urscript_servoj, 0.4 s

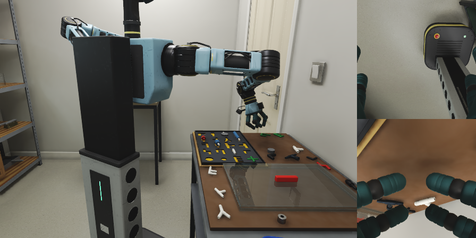R joints 88 65 -110 96 -111 89 -130, 440 -439 75, -12 -43 -90, 97 -24 -1, 17, tips 19 -17 109, 19 16 109, -19 16 109, -19 -16 109. L joints -9 120 14 127 -63 75 -51, 368 299 254, 0 0 -100, 0 -100 0, 112, tips 19 66 131, 19 -66 131, -19 -66 131, -19 66 131. Torso joints 754. Base. Camera -645 -620 430, 83 49 -29, 51 -86 1
servoj([1.5349, 1.1262, -1.9190, 1.6799, -1.9330, 1.5478, -2.2709]) # right
rq_move(217) # right
set_thumb([0.019, -0.017, 0.109]) # right
set_index([0.019, 0.016, 0.109]) # right
set_middle([-0.019, 0.016, 0.109]) # right
set_ring([-0.019, -0.016, 0.109]) # right
servoj([-0.1605, 2.1014, 0.2476, 2.2115, -1.1070, 1.3111, -0.8814]) # left
rq_move(0) # left
set_thumb([0.019, 0.066, 0.131]) # left
set_index([0.019, -0.066, 0.131]) # left
set_middle([-0.019, -0.066, 0.131]) # left
set_ring([-0.019, 0.066, 0.131]) # left
set_torso([0.754])
set_base([0.000, 0.000, 0.0000])

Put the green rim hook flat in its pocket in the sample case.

servoj([1.4982, 0.9750, -1.8916, 1.3734, -1.9331, 1.3743, -2.6288]) # right
set_thumb([0.019, -0.017, 0.110]) # right
set_middle([-0.019, 0.017, 0.110]) # right
servoj([-0.1584, 2.1003, 0.2465, 2.2127, -1.1067, 1.3124, -0.8812]) # left
